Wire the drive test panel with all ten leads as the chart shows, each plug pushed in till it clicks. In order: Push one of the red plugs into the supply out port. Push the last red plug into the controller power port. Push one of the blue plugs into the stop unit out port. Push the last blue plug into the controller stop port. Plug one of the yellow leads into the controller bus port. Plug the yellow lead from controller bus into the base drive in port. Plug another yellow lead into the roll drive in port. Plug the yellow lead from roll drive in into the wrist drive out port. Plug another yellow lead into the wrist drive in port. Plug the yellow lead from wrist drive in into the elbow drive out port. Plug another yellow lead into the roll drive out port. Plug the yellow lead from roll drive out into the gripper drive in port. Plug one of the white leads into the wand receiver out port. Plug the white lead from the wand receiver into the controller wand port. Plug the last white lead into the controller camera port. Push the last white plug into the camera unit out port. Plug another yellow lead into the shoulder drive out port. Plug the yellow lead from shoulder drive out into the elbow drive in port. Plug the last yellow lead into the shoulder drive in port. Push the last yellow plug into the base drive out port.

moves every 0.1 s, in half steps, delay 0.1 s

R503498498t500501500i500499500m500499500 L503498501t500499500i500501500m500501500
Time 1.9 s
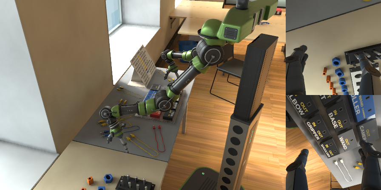C533 R562788748500600500422500562126t500425646i512574647m488574647e606702701 L458788548500600500578500438126t500575645i512426647m488426647e530714562

R504502500500500504500t500509500i500491500m500491500 L499496498499498503500t500491500i500509500m500509500
R501508502502502511500t500512500i500488500m500488500 L492494498498496508500t500488500i500512500m500512500
R500514504502506522500t500511500i500489500m500489500 L479490496494490518500t500489500i500511500m500511500
R500520507504508533500t500510499i500490499m500490499 L466486495493484527500t500489500i500511500m500511500
R502520508506512548500t500511500i500489500m500489500 L451480492491476538500t500489500i500511500m500511500
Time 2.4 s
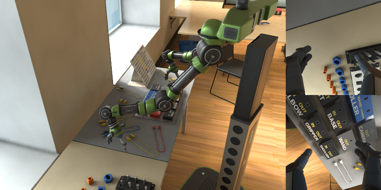C533 R562789748496600501422496563108t500436646i512562647m488562647e608704700 L457788548497600499579502439109t500564646i512438647m488438647e530715562

R508512505509512558500t500511500i500489500m500489500 L438472491490470548500t500489500i500511500m500511500
R510498497514510564500t500512500i500488500m500488500 L434464488490464553500t500489500i500511500m500511500
R511480484515504563500t500511500i500489500m500489500 L434456488492462556500t500489500i500511500m500511500
R502472466514492554500t500511500i500489500m500489500 L434448488493460558500t500489500i500511500m500511500
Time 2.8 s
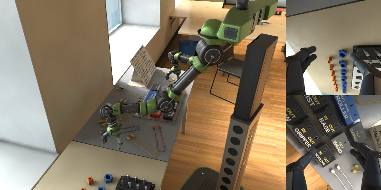C533 R561792749469595506431473567083t500449646i512549647m488549647e621717692 L447784546475596492585518451084t500551646i512450647m488450647e533717562

R489470448514478543500t500511500i500488500m500488500 L439444488496460559500t500489500i500511500m500511500
R472478431515460528500t500512500i500488500m500488500 L443440488499460557500t500489500i500512500m500512500
R459490417515446517500t500512500i500488500m500488500 L449434489502460557500t500488500i500512500m500512500
R453500407514436508500t500512500i500488500m500488500 L456430489504458556500t500488500i500512500m500512500
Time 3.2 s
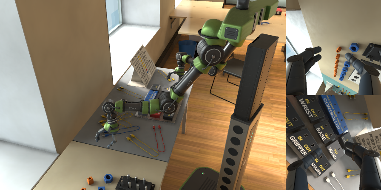C533 R560787742445583509435451558055t500463646i512536647m488536647e633726680 L437776544450584481585543469058t500538646i512463647m488463647e536719563

R453506400514432503500t500512500i500488500m500488500 L460426489506458555500t500487500i500513500m500513500
R457510395512430500500t500509498i500493499m500493499 L468422489510456555500t500495499i500504499m500504499
R462510395513428499500t500504500i500496500m500496500 L474420488513458555500t500486495i500511497m500511497
R468510393511428498500t500507497i500494498m500494498 L481418488516458553500t500496499i500503499m500503499
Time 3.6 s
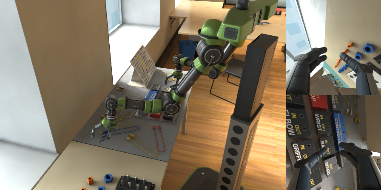C533 R552788727442581495421446528028t500477646i512523647m488523647e632728674 L429765542433567469573567489031t500524646i512477647m488477647e540721563

R475510394511426498500t500515494i500488496m500488496 L487418489518458552500t500488497i500510498m500510498
R482510394510426497500t500504499i500497499m500497499 L494416490521458553500t500503502i500499501m500499501
R488510395511426495500t500506499i500494499m500494499 L498416492522458552500t500495499i500504499m500504499
R494510398510428494500t500491504i500506502m500506502 L505416492525458553500t500506502i500497501m500497501
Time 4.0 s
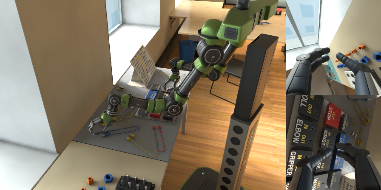C533 R547790710449583478416446492009t500488641i512514644m488514644e631729670 L426751540425550458551585510015t500515643i512483645m488483645e544724563

R498510401510428494500i500505502m500505502 L507416493528460551500i500497501m500497501
R503510402507428493500 L515418493531460551500
R510510405506428491500 L520420495535462549500
R515508409508428490500 L524422497536464548500
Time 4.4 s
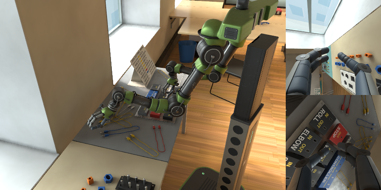C533 R546791694463586465425450457022t500480645i512519646m488519646e630729665 L426738538424536446521592532023t500520645i512481646m488481646e548726564

R520508413508428490500 L527424498538466547500
R523506415508426490500 L531426500540466546500
R528506420507428489500 L533428501543468547500
R530504426509428488500 L537430503544470546500
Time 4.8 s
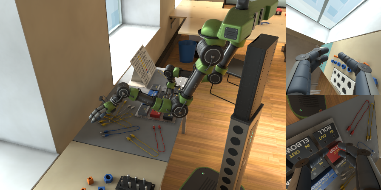C533 R549793679483589458445456429023t500479645i512520646m488520646e630730660 L429726538427529438490585551024t500521645i512480646m488480646e553727564

R532504429509428485500 L538432505546472545500
R535502434509428485500 L540434508548472544500
R537500438508428483500 L541436513549474543500
R538498444508430483500 L542436514551478541500
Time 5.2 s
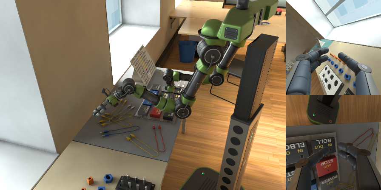C533 R554794668507592461474463411023t500479645i512520646m488520646e630730656 L435716538431527433462564566024t500521645i512480646m488480646e557729564

R537496449510430482500 L544438518554480542500
R537494454510430482500 L542440519552484539500
R538492458512430481500 L539446518550486535500
R536490464512432481500 L533456515540490527500
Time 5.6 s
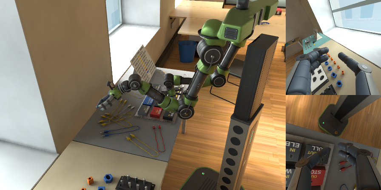C533 R560794660529592472507469405023t500479645i512520646m488520646e631731652 L441707541432531434442533575024t500521645i512480646m488480646e562731564

R536488466514432480500 L526466512530494522500
R533486470514432477500 L518478510518496515500
R532484471516432476500
R529480475516434476500
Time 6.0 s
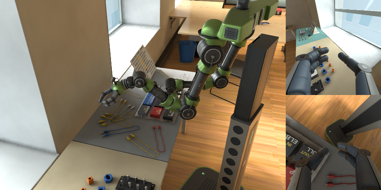C533 R566792655545589493538474412023t500479645i512520646m488520646e633731649 L445701543431535437436511576024t500521645i512480646m488480646e564731564

R526478477517434478500
R522474479519436477500 L504498500500500500500
R521472480520436476500
R517470482520440476500
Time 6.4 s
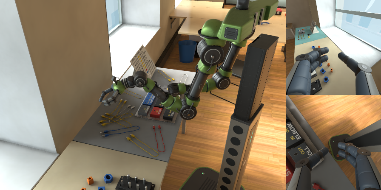C533 R570789651554582520565474428023t500479645i512520646m488520646e635732646 L445700543430535437436508576024t500521645i512480646m488480646e565731564

R516472483520444479500
R512476488516456483500
R508480490511468487500
R506486494506480491500
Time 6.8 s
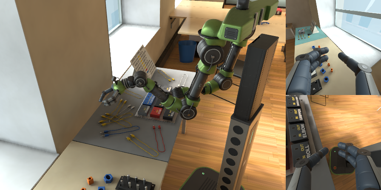C533 R572784649553572545581472448023t500479645i512520646m488520646e638732644 L445700543430535437436508576024t500521645i512480646m488480646e565731564

hold
hold
hold
hold
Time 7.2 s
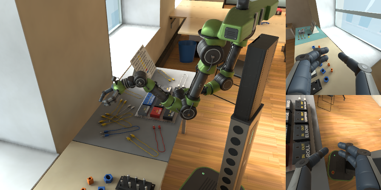C533 R572782649552568552584471455023t500479645i512520646m488520646e638732644 L445700543430535437436508576024t500521645i512480646m488480646e565731564

hold
hold
L505496501
R505498501 L507496500
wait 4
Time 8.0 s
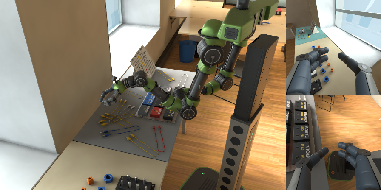C533 R572782649552568552584471455023t500479645i512520646m488520646e639732644 L446700543430535437436508576024t500521645i512480646m488480646e565731564

B501499502
B504497509
B508493519
B513489530
B517485541
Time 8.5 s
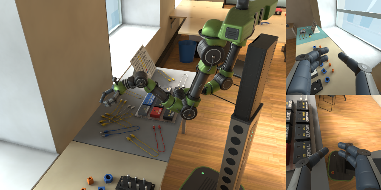C533 R571782649550568553585471457023t500479645i512520646m488520646e637732646 L447700540432535435434508574024t500521645i512480646m488480646e565731564

B522482551
B526479560
B529477567
B531476574
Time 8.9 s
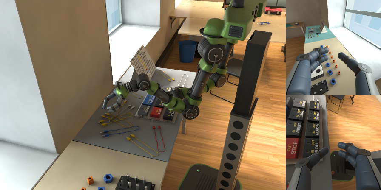C533 R561782650543568559590471469023t500479645i512520646m488520646e628732656 L454700525442535427424508564024t500521645i512480646m488480646e568731566

B534474578
B536473581
B536472583
B536472584
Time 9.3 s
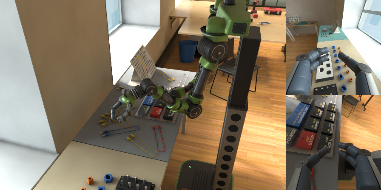C533 R546782649528568567595471490023t500479645i512520646m488520646e609732669 L469700503459535416412508546024t500521645i512480646m488480646e571731568

B535472582
B534474579
B532475574
B530477568
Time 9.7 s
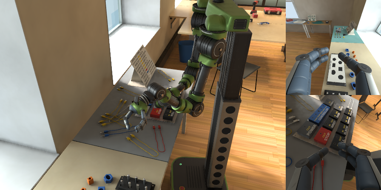C533 R531782644512568572595471512023t500479645i512520646m488520646e588732678 L490700484480535408403508524024t500521645i512480646m488480646e574731571

L503498501 B526479561
B522482552
B518485543
B514489532
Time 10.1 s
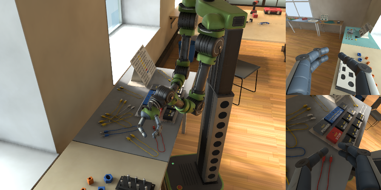C533 R520782638499568573591470529023t500479645i512520646m488520646e570732682 L508700473497535406401508506024t500521645i512480646m488480646e576731573

B509493522
B504496510
hold
hold
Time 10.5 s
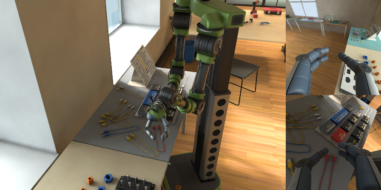C533 R516782635494568573589471535023t500479645i512520646m488520646e563732682 L516700470503535406400508500024t500521645i512480646m488480646e577731575

hold
hold
hold
R499510503
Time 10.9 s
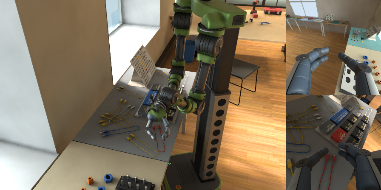C533 R517782635494568573589471535023t500479645i512520646m488520646e563732682 L516700470503535406400508500024t500521645i512480646m488480646e576731575

R501524502
R503548501
R503572498500498500500
R503596498
